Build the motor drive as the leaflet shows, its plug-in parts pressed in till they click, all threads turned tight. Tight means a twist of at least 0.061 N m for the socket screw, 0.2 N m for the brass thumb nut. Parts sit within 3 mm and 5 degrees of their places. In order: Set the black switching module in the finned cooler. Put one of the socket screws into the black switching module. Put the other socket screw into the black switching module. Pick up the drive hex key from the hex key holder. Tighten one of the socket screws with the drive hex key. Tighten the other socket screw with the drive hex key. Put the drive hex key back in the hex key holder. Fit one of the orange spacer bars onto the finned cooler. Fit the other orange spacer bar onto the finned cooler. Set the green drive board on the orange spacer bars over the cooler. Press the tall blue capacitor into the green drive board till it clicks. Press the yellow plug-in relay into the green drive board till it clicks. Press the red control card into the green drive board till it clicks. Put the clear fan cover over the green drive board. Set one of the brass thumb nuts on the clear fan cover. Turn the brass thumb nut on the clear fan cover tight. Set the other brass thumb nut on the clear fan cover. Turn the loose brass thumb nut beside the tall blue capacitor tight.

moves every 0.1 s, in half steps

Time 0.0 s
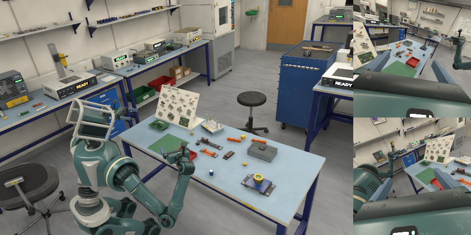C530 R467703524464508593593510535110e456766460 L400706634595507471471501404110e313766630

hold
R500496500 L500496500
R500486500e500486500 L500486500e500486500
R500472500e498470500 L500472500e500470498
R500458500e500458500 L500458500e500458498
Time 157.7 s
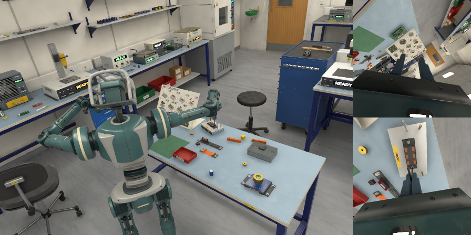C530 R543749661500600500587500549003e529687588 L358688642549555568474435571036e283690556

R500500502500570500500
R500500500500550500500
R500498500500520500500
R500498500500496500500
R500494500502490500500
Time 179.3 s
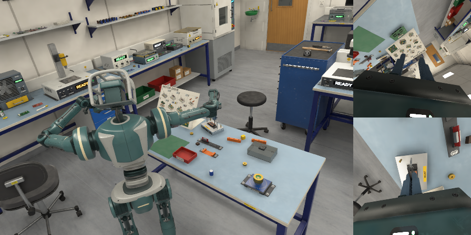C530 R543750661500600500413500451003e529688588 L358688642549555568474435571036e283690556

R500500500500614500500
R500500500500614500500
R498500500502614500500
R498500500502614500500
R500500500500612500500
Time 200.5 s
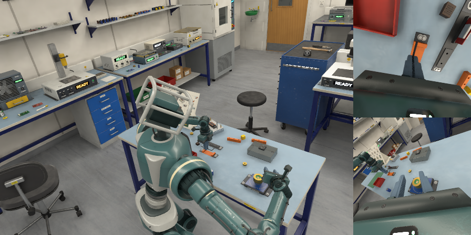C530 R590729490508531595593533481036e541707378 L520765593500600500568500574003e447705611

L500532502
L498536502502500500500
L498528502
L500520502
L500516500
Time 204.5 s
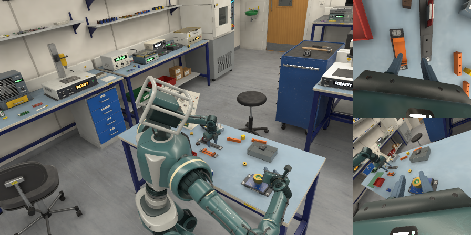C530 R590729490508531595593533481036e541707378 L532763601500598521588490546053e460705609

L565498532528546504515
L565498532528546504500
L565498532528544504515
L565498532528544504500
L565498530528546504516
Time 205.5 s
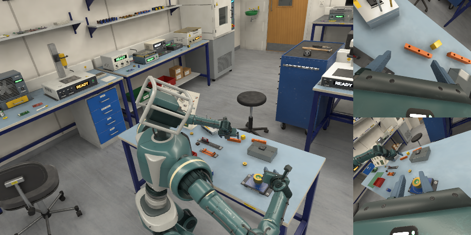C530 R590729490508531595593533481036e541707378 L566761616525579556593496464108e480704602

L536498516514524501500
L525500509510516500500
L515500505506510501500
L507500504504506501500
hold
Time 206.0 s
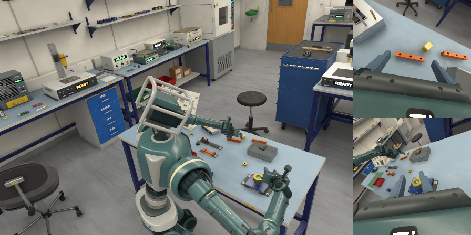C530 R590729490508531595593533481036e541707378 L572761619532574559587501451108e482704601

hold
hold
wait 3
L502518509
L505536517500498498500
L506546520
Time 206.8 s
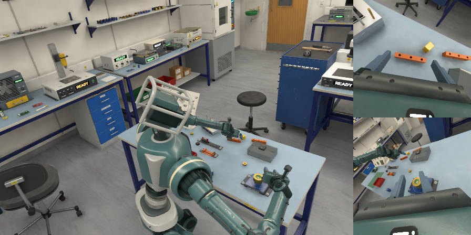C530 R590729490508531595593533481036e541707378 L572763620532574559587500451108e482705600

L507542516
L507534514e515508489
L506526511
L505512507
L500506502
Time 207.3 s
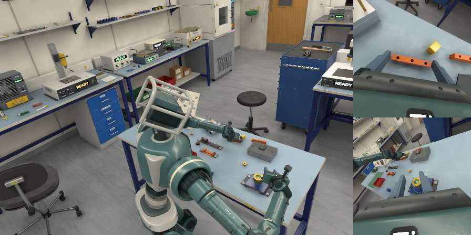C530 R590729490508531595593533481036e541707378 L574772624532574559588500452108e485708597

hold
hold
L500500500500500500495
hold
L500500500500500500495
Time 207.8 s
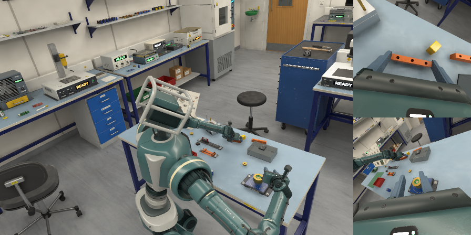C530 R590729490508531595593533481036e541707378 L574773624533574559588500452100e485708597

hold
L500500500500500500495
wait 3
L498480500
L495458497
L481438492500502500500
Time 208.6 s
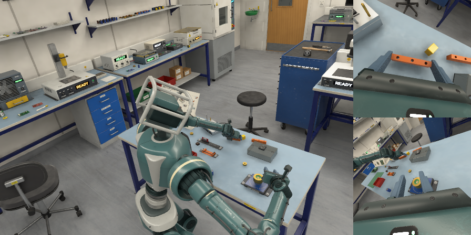C530 R590729490508531595593533481036e541707378 L573767623533574559588500452100e484706599

L462434484500504500500
L442434476500506500500
L429438467500508500500
L421438465500508500500
L421442465500508500500
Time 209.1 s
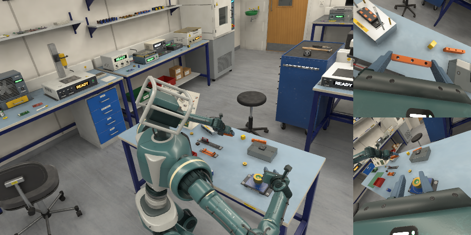C530 R590729490508531595593533481036e541707378 L556750616537573557584499446100e468699609

L431450469500508502500
L444458474500506502500
L461468482500504500500
L474480488
L487492495
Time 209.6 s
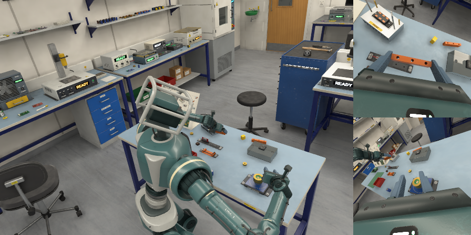C530 R590729490508531595593533481036e541707378 L545742611539573555582500443100e456694612

hold
hold
hold
L500500498 B500500497
B500500487
B500500472
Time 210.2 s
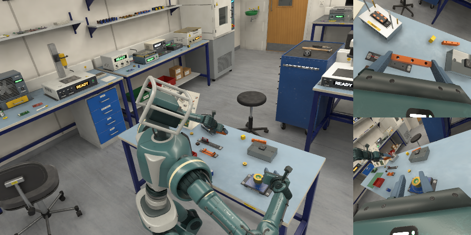C530 R590729488510531595592533480036e539707376 L546742609540574555581500442100e457694612

B500500456
B500499444
B500499434
B500499428
B500499424
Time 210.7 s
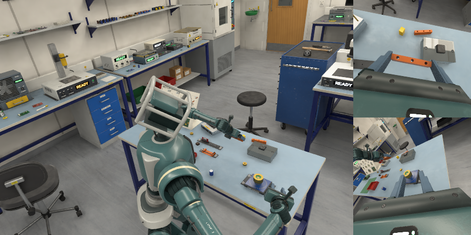C530 R589729457531531590585533459036e517707361 L574742585551574544565500424100e485694609

B500499425
B500499428
B500500435
B500500445
B500500458
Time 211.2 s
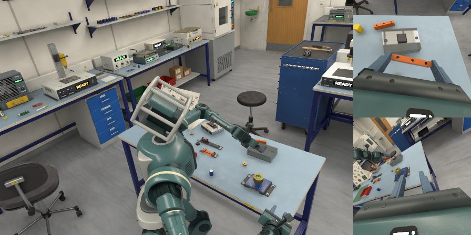C530 R581729428550531581574533441036e486707350 L594742556560574532547500412100e516694598

B501499473
B501499488
hold
hold
hold
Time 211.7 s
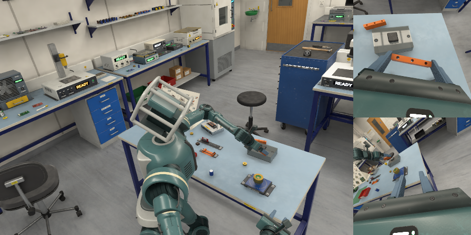C530 R578729422554531578571533438036e480707349 L598742549561574529543500410100e522694595

hold
hold
L489492522500492500500
L478484547500482500500
L466474575500470500500
L459468592500462500500
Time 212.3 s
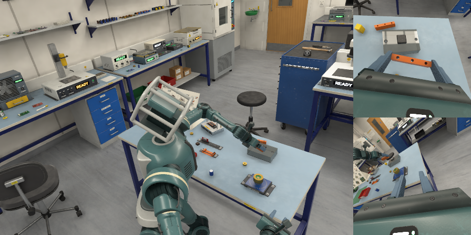C530 R578729422554531578571533438036e480707349 L594739558558574536553500415100e518692598

L452466602502458500500
L450470606502458502500
L450476606500456502500
L448482606500456500500
L447490608502456500500
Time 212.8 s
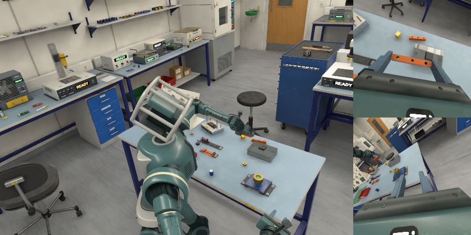C530 R578729422554531578571533438036e480707349 L582732582542574553579500438100e504687606

L445494607502456500500
L446496605502456500500
L446498605500456502500
L448500606500456502500
L446500605500456500500
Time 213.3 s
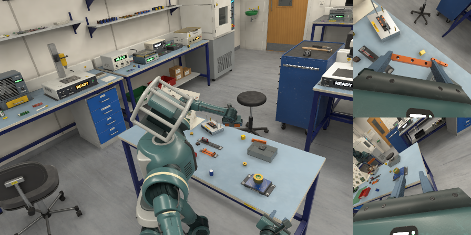C530 R578729422554531578571533438036e480707349 L568731610517574565596501474100e492684610

L446502603502456500500
L444504601502456500500
L446512601500456500500
L447518599500458500500
L447524597500458502500
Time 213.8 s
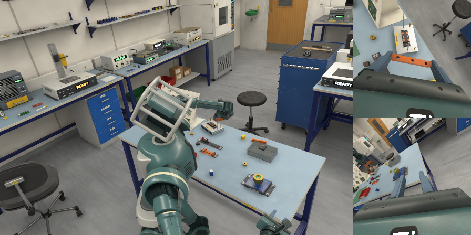C530 R578729422554531578571533438036e480707349 L552734639488574566598501517100e485682611

L450526592500460500500
L455526581500464500500
L464522566502472500500
L474516546502480500500
L484510529500488500500
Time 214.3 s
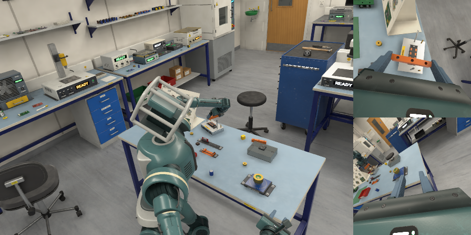C530 R578729422554531578571533438036e480707349 L542740659469574559589501545100e487683611

L493504513500494500500
hold
hold
L500500500
hold
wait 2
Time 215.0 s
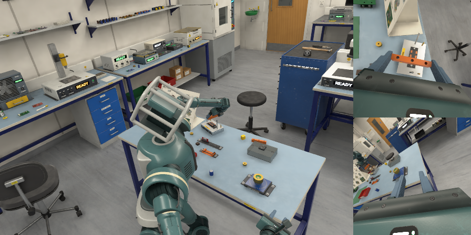C530 R578729422554531578571533438036e480707349 L541741660467574559588501547100e488683611

L492500521
L483500543
L475500560
L474500564500500498500
L474498568
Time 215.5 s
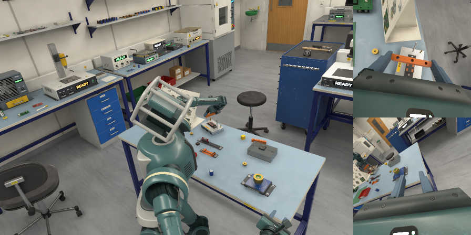C530 R578729422554531578571533438036e480707349 L536741671467574558588501548100e487683611

L474498568
L475500562
L479502551
L488508530
L495516513
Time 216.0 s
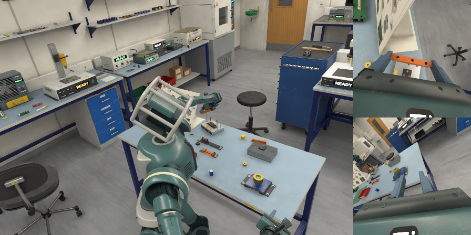C530 R578729422554531578571533438036e480707349 L531741685468574558588501548100e489684611

L499520504
L500518500
L500512498
hold
hold
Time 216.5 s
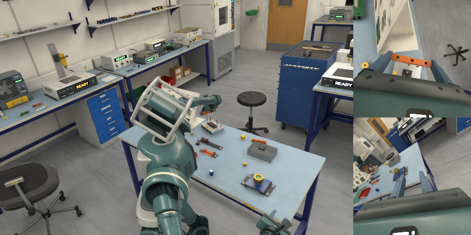C530 R578729422554531578571533438036e480707349 L531745686468574559588500548100e490685611

hold
hold
L500516500
L500532500
L500546500
L498550500
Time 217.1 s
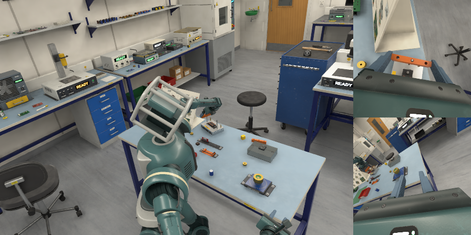C530 R578729422554531578571533438036e480707349 L531752686468574559588501548100e492687610

L500552500
L500550500
L500542500
L498530500
L500522500
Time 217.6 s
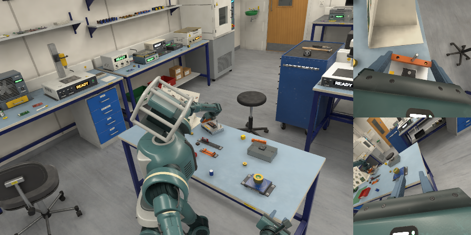C530 R578729422554531578571533438036e480707349 L531762686468574559588501548100e496692608

L500516500
L500510500
hold
hold
L500502500
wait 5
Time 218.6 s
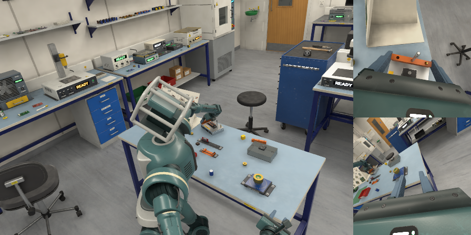C530 R578729422554531578571533438036e480707349 L531765686468574559588500548100e497694608

L500500500498500500510
L500500500498500500507
L500500500500500500500
hold
L500498498
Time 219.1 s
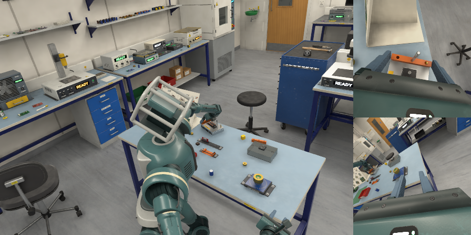C530 R578729422554531578571533438036e480707349 L531765686468575559588500548107e497693608

L503484495
L506468489
L510456484
L510454484
L507462485
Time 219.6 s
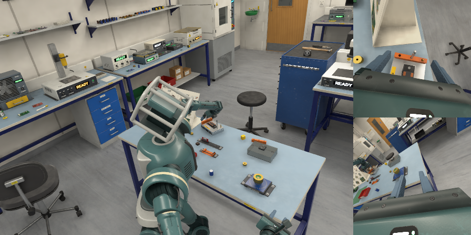C530 R578729422554531578571533438036e480707349 L533755682468575559588500548107e493689610

L504476491
L501488496
hold
hold
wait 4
L515488487500506500500
